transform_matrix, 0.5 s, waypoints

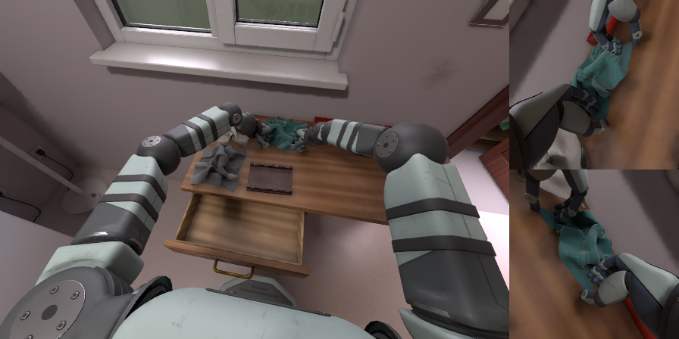R 674 -73 814, 1 1 -100, 95 30 1, 22, tips 12 22 104, 18 57 106, 3 56 105, -11 57 102. L 668 71 816, 2 0 -100, -90 43 -2, 22, tips 12 -22 105, 18 -57 105, 4 -57 106, -10 -57 102. Base. Head 10 55. Camera 128 13 1412, 56 10 -82, 17 -98 0
right matrix: -0.305 0.952 0.011 0.674 0.952 0.304 0.010 -0.073 0.006 0.014 -1.000 0.814; gripper: 0.022; thumb: 0.012 0.022 0.104; index: 0.018 0.057 0.106; middle: 0.003 0.056 0.105; ring: -0.011 0.057 0.102
left matrix: -0.425 -0.905 0.021 0.668 -0.905 0.426 -0.003 0.071 -0.006 -0.021 -1.000 0.816; gripper: 0.022; thumb: 0.012 -0.022 0.105; index: 0.018 -0.057 0.105; middle: 0.004 -0.057 0.106; ring: -0.010 -0.057 0.102
base: 0.000 0.000 0.000
head: 0.175 0.961

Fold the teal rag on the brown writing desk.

right matrix: -0.304 0.952 0.012 0.673 0.953 0.304 0.010 -0.073 0.006 0.015 -1.000 0.811
left matrix: -0.425 -0.905 0.022 0.669 -0.905 0.425 -0.003 0.071 -0.006 -0.021 -1.000 0.813; middle: 0.003 -0.057 0.105
